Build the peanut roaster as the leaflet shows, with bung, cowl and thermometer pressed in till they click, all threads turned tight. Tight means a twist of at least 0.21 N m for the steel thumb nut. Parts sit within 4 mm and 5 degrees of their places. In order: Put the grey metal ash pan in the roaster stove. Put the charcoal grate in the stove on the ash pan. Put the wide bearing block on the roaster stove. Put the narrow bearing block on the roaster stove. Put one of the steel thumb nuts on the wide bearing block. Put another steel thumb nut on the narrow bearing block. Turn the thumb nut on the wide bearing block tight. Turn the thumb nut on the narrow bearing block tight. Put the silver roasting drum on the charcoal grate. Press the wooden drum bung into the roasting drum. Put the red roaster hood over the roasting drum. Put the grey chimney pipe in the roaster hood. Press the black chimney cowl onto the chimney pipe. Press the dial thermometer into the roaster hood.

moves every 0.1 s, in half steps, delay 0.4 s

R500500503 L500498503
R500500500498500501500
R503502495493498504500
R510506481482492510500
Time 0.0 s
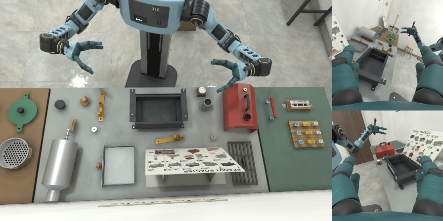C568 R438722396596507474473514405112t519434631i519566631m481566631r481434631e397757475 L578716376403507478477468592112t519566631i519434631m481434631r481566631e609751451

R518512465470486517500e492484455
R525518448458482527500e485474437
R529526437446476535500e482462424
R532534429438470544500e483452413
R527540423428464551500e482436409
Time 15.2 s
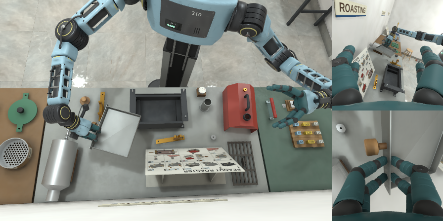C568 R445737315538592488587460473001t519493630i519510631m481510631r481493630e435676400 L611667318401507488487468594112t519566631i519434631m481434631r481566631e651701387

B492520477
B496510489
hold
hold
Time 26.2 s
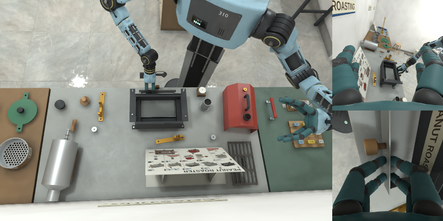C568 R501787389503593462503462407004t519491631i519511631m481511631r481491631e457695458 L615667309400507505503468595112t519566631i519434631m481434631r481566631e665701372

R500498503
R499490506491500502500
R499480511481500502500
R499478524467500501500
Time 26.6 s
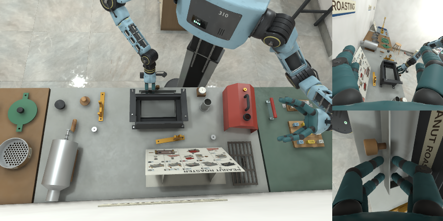C568 R501787389503592462503462408015t519485631i519516631m481516631r481485631e457695458 L615667309400507505503468595112t519566631i519434631m481434631r481566631e665701372

R498484535456500500500e504476559
R500500544455500499500
R500518544457500499500
R503532532469498497500
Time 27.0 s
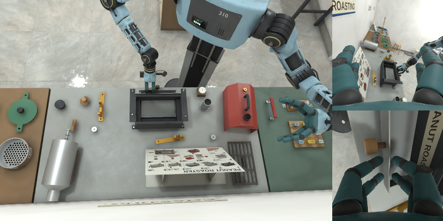C568 R501784389502590456504456410015t519485631i519516631m481516631r481484631e457693463 L615667309400507505503468595112t519566631i519434631m481434631r481566631e665701372

R505538512479498497500
R503528485489500499500
R502516465
R501504455
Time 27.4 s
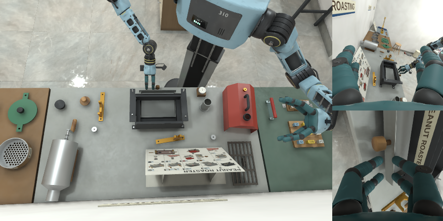C568 R501785395502575434503434425015t519485631i519515631m481515631r481484631e460692472 L615667309400507505503468595112t519566631i519434631m481434631r481566631e665701372

R502500452
R501498455
R501498460
R501500470
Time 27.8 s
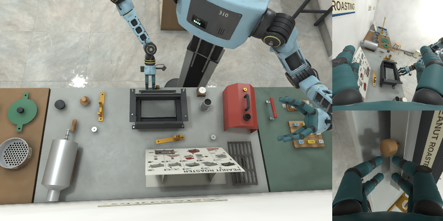C568 R501789392503571429503429429014t519485631i519515631m481515631r481484631e463697470 L615667309400507505503468595112t519566631i519434631m481434631r481566631e665701372

R501500479
hold
Ri500502500
hold
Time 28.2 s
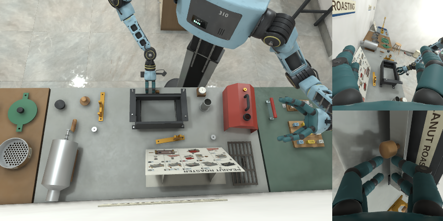C568 R502789385503571429503429429013t519485631i519514631m481515631r481484631e463700467 L615667309400507505503468595112t519566631i519434631m481434631r481566631e665701372

hold
R499496506i500502501 L500508500501498492500t500488500i500512500m500512500r500488500
R499492514 L502522499502494483500
R496486527502502499500 L503544495504486463500t500489500i500511500m500511500r500489500
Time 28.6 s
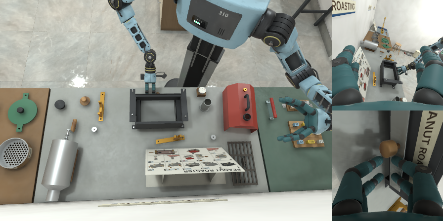C568 R502789383503571429503429429014t519485631i519514631m481514631r481484631e464700466 L615667309400507505503468595112t519566631i519434631m481434631r481566631e665701372

R491478539503506497500i500499500 L504564492504478448500t500489499i500510499m500510499r500490499
R475470549509516495500i500499500 L504582489507468430500t500489500i500511500m500511500r500489500
R458464556515530493500 L503596485506462420500t500489500i500511500m500511500r500489500
R432460553521548488500 L503608482509456417500t500488500i500512500m500512500r500488500
R412460544524564482500e465436511 L503616479513454422500t500488500i500512500m500512500r500488500
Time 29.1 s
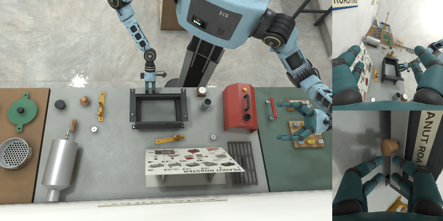C568 R502788385502571430502430429015t519485631i519516631m481515631r481484631e462697468 L615672308402520500493466594092t519554631i519446631m481446631r481554631e667699375

R392462527522578479500e467440501 L507626476518452434500t500490500i500512500m500512500r500488500
R380468508517586476500 L511634475521452444500t500495500i500505500m500505500r500495500
R374478485507590476500 L517640476523450455500t500497500i500505500m500505500r500495500
R371486464498590476500 L521642478523448462500t500496499i500505499m500505499r500495499
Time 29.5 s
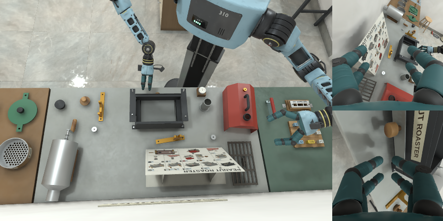C568 R491780395491579440478439424014t519485631i519515631m481515631r481484631e457687472 L617694304429567481453474584061t519537631i519460631m481460631r481540631e673693379

R371494448491590476500 L523644478521446469500t500490498i500515497m500515497r500485497e507478476
R374500441485588476500 L525646480520446471500t500497499i500505499m500505499r500495499
R386504441483580480500 L525648480520446473500t500503501i500498501m500498501r500502501
R403504448484570484500 L526646481521446478500
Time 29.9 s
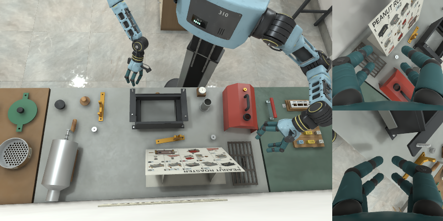C568 R472776395477585453438450439014t519485631i519515631m481515631r481484631e453681471 L619716300456586475427481566049t519531631i519467631m481467631r481533631e676688379

R430504462490552490500 L526646481525446480500i500495501r500505501
R455502477493534495500 L527644480526446481500i500498500m500498500
R478500489496518498500 L526636481527452483500
L519624485527462486500
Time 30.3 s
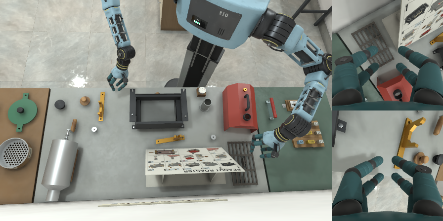C568 R450777385467586461411458483014t519485631i519515631m481515631r481484631e453686466 L624742295479595477408489537040t519529631i519472631m481472631r481528631e675686371

L512602490522474489500
R500500503 L506580492515484493500
L503554497509494495500
L500532500504498499500
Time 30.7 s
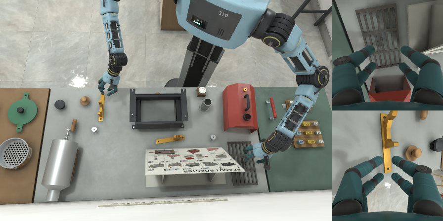C568 R442777380462586465408461504014t519485631i519515631m481515631r481484631e454688464 L629767292495599490400496505045t519531631i519469631m481469631r481531631e664695362

L500514503
hold
hold
hold
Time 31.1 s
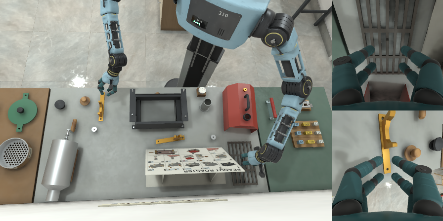C568 R441777380462586465408461504014t519485631i519515631m481515631r481484631e454688464 L630781290500600500400500496046t519531631i519469631m481469631r481531631e656701358

hold
hold
hold
hold
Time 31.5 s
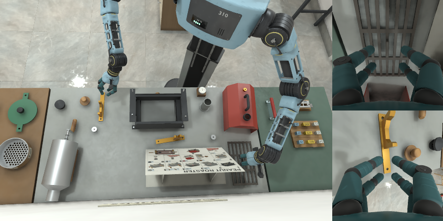C568 R442777381462586465408461504014t519485631i519515631m481515631r481484631e454688464 L630782291500600500400500496046t519531631i519469631m481469631r481531631e656701358

hold
L503514503t500495500i500505500m500505500r500495500
L503530503
L503548503t500494500i500505500m500505500r500495500
L503552503t500494500i500505500m500505500r500495500
L503548503t500494500i500505500m500505500r500495500
L501534502t500494500i500505500m500505500r500494500
L501518502t500494500i500505500m500505500r500495500
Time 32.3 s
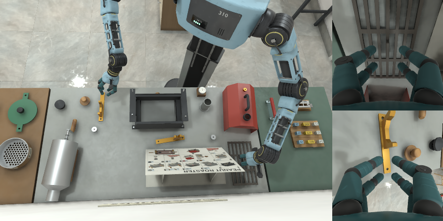C568 R442777381462586465408461504014t519485631i519515631m481515631r481484631e454688464 L631787291500600500400500496037t519526631i519473631m481473631r481527631e653703358

L500508503t500494500i500505500m500505500r500495500
Lt500494500i500505500m500505500r500495500
Lt500494500i500505500m500505500r500495500
Lt500494500i500505500m500505500r500495500
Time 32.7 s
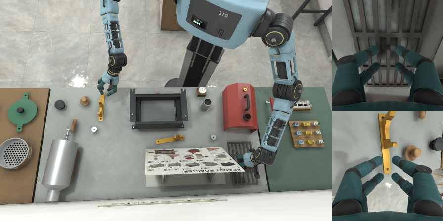C568 R441777381462586465408461504014t519485631i519515631m481515631r481484631e454688464 L631794291500600500400500496024t519519631i519479631m481479631r481521631e649705357

Lt500494500i500505500m500505500r500495500
Lt500499500i500505500m500505500r500495500
Lt500500499i500505500m500505500r500495500
Li500505500m500505500r500495500
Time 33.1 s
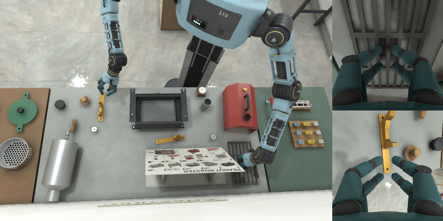C568 R442777381462586465408461504014t519485631i519515631m481515631r481484631e454688464 L631794291500600500400500496011t519512632i519484631m481484631r481516631e649705357

Li500505500m500505500r500495500
Lt500494498i500507497m500507497r500492497
L501498502t500483492i500522488m500522488r500476487
L501490502t500474485i500534476m500534476r500464474
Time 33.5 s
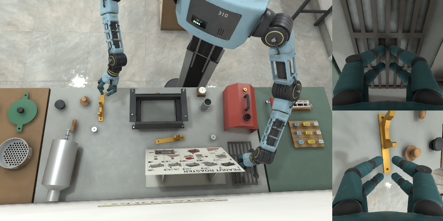C568 R441777381462586465408461504014t519485631i519515631m481515631r481484631e454688464 L631794291500600500400500496006t519511631i519489631m481489631r481511632e649705357

L501478502t500473483i500536472m500536472r500462470
L500466500t500474484r500463471
L500460503t500475485
L500460503
L500468503
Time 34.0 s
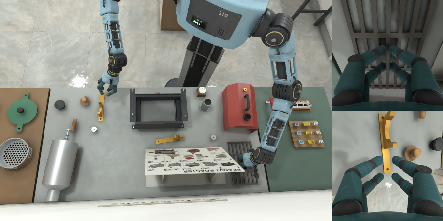C568 R442777380462586465408461504014t519485631i519515631m481515631r481484631e454688464 L631793291500600500400500496001t519509630i519491631m481491631r481509631e650705357

L500480503
hold
hold
hold
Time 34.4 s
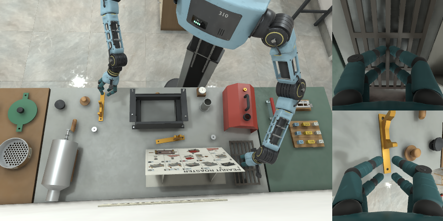C568 R442777381462586465408461504014t519485631i519515631m481515631r481484631e454688464 L631787291500600500400500496001t519509630i519491631m481492631r481509631e653703358

L501482504
L502466509
L504434517
L507406528
L506378536
